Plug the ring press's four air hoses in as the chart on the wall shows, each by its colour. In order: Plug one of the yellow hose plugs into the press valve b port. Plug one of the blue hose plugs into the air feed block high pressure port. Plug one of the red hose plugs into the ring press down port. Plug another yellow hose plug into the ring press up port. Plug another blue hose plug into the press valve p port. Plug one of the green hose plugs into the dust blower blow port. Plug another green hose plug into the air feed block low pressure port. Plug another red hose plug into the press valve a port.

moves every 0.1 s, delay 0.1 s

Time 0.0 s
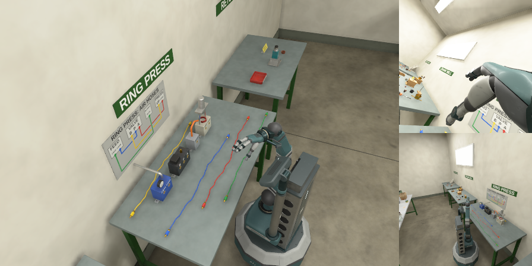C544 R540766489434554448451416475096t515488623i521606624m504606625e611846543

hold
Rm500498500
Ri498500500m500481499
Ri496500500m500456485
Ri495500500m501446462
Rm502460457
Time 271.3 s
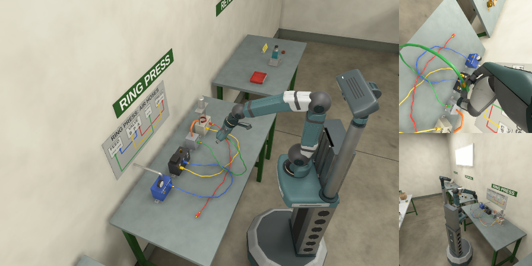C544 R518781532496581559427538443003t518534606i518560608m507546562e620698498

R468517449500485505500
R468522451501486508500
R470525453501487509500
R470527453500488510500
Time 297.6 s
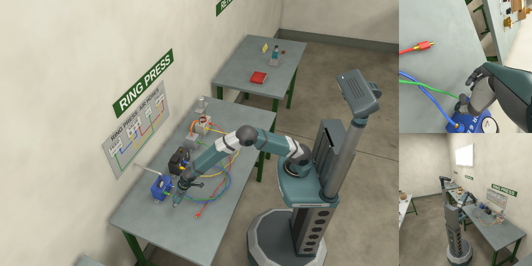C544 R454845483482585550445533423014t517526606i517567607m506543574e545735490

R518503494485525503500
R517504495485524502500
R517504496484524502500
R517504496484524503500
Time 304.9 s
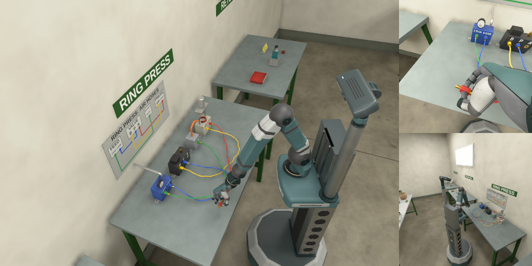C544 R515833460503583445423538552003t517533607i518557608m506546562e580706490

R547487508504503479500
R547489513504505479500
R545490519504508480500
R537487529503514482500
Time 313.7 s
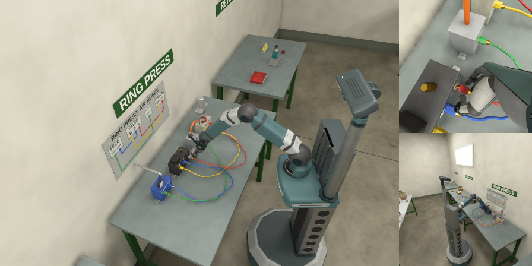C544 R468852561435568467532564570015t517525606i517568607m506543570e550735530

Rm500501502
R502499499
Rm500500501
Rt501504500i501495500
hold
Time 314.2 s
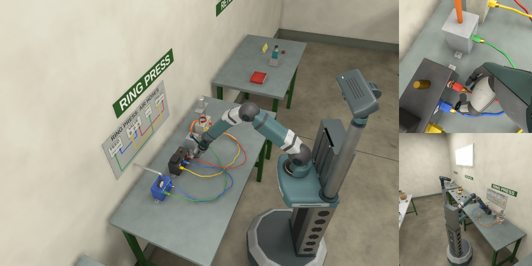C544 R470852559434568467532565569013t517527606i517567608m506544574e552734529

Rt501504500i501495500
Ri500495500
Rt500502500i500495500
Rt500502500i500495500
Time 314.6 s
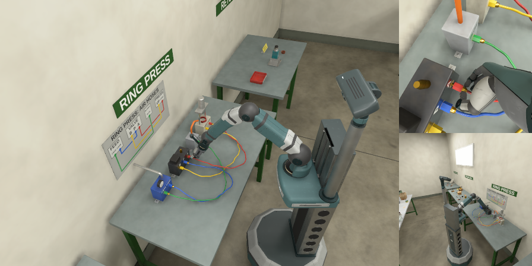C544 R470852559434568467532565569006t518532607i518561608m506543574e552734529

Rt500503500i501495500
Rt500503500i500501500
R500500500500500500500t500503498i501496498
Rt502513492i503486491m500500497
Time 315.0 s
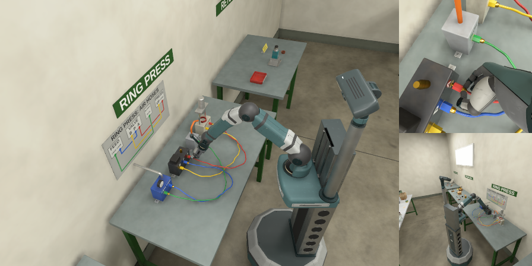C544 R470852559434568467532565569002t518534607i519558609m506543574e552734529

Rt503522485i505477483
Rt504526482i506476481m500500497
Rt504527481i506476481m500500497
Rm500500497
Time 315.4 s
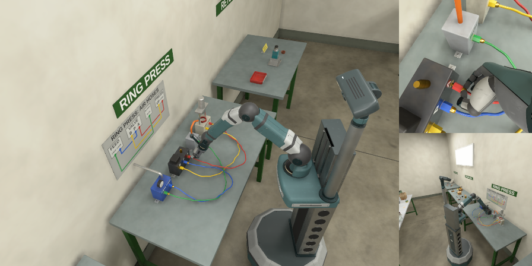C544 R470852559434568467532565569000t518535606i519556608m507543571e552734529

R500500500i506475480m500500497
Rm500500497
hold
Rt504526480i506475479m500500497
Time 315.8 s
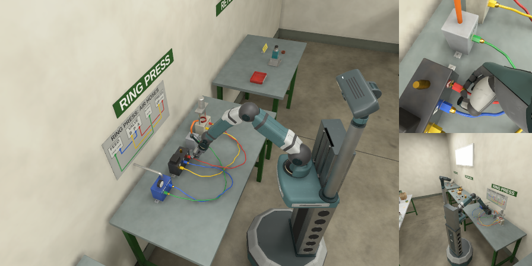C544 R471852559434568467532565569000t518535607i519556609m507544568e552734529

hold
hold
R499500500m500501498
R498500501
R497499501
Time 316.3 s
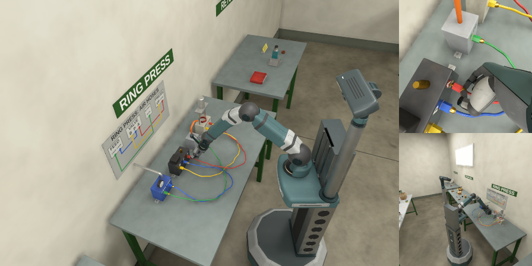C544 R471852559435568467532565569000t518535607i519556609m507544563e552734529

R496498502
R495498502
hold
hold
hold
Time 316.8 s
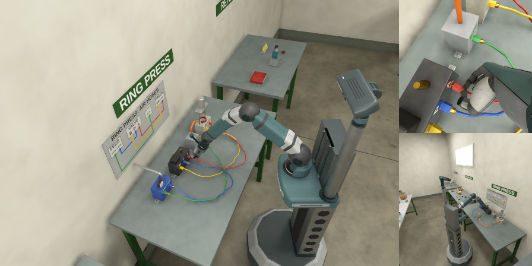C544 R470852559435568467533565569000t518535607i518556609m507545563e552734529

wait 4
R495497503
R493496504
R492496505
R491496504
hold
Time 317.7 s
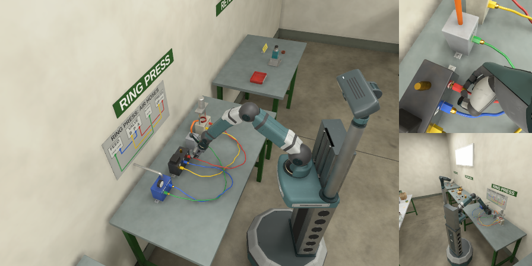C544 R470852560435568467533565569000t517536607i518556609m507545563e552734529

hold
R490496504
R489496504
R488496505
R487496505
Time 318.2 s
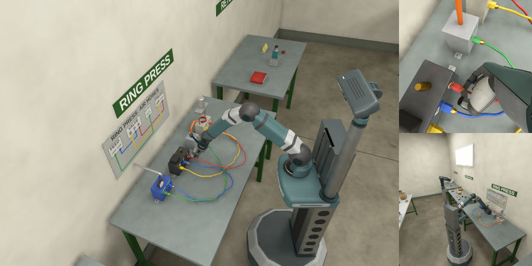C544 R470851560435569467534565569000t517536607i518556609m507545563e551734529

R487495505
hold
hold
R493496502
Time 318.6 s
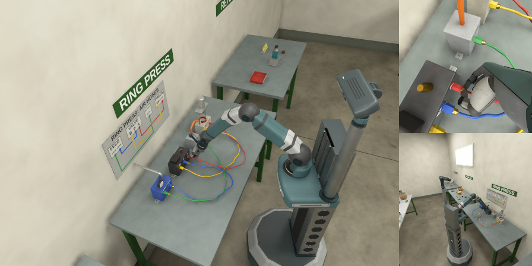C544 R469852560435569467534565569000t517536607i518556609m507545563e551735530

R496498500
R499500498
R501503497
R501503497
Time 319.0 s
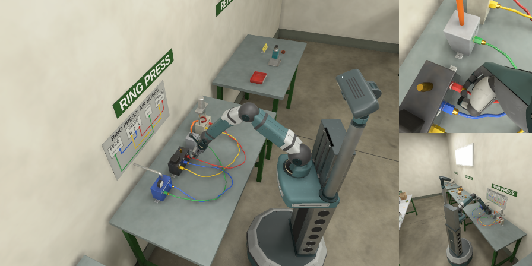C544 R469852560434568467533565569000t518536607i518556609m507545563e551734529

hold
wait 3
Rt501514491i503485490
R500502499t499500500i500499500
Rt500498500i500502500
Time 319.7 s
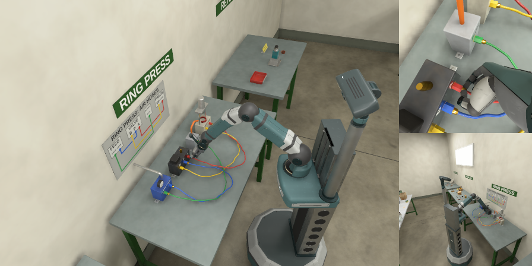C544 R469852560434568467532565569000t518536607i519556609m507545563e551734529

R501500499t500496500i499504500
R507495501500501500500t500490500i499512499m500499503
R513488504500502500500t498480501i497524497m500500506
R517481503500502499500t498486501i498518499m500499507
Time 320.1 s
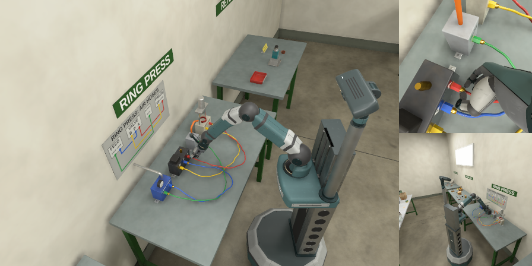C544 R471851560434568468533565569012t518528607i518565609m507544565e552733529

R514477498i499508499m500500506
R506474485499497497500t499498499m500500505
R497473470498493495500i500499500
R492472461498491494500
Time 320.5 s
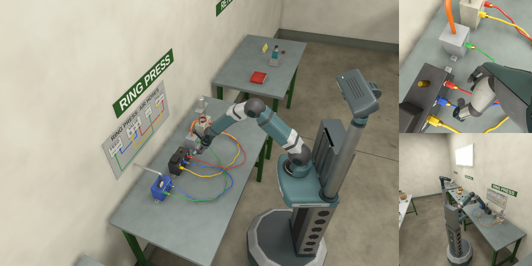C544 R476841557436569466534564569030t516516607i516578607m507544573e558726527

R490472459498490494500
R490471458498490494500
R489471457498490494500
R489472458498490495500
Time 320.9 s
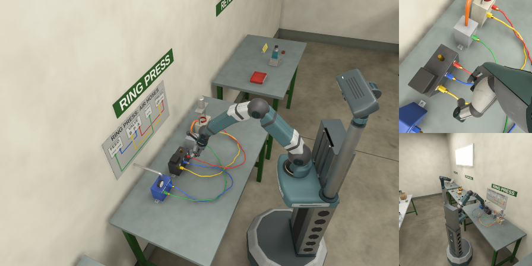C544 R473830540448573456529564571030t516516607i516578607m507544574e560720519

R490474461499490495500
R492478467499492496500m500500501
R494484475499494496500
R496491486
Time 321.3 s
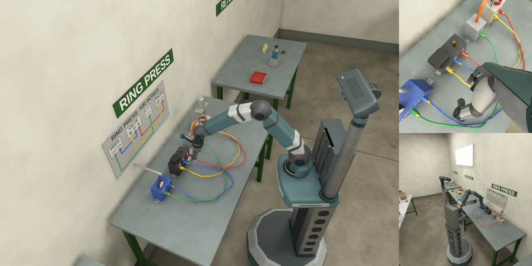C544 R470820525458576450525563574030t516516607i516578607m507544574e562717512

hold
R500500499
hold
hold
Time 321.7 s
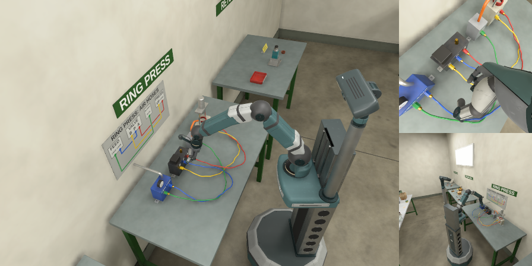C544 R470818523460576449524563574030t516516607i516578607m507544574e562717511

hold
hold
hold
hold
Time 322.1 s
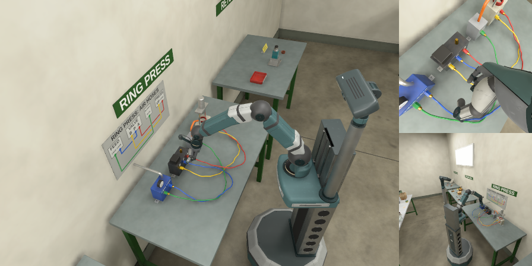C544 R470818523460576449524563574030t516516607i516578607m507544574e562717511

hold
hold
hold
hold
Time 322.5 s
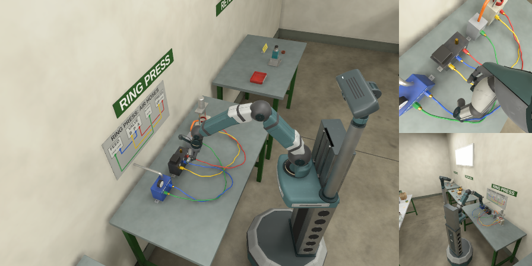C544 R470818523460576449524563574030t516516607i516578607m507544574e562717511

done
